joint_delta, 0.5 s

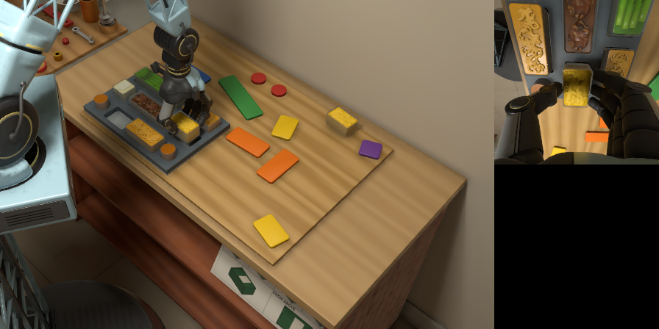R joints -38 44 -2 126 8 10 -2, 461 299 91, 0 0 -100, 86 51 0, 48, tips 0 -36 176, 30 34 178, 0 34 178, -30 34 178. Torso joints 642. Base. Camera 280 -861 1243, 20 63 -75, 96 -28 2

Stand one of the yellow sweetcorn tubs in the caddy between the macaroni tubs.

R496514497495497493500485t500509498i500495499m500495499r500495499 B500500500
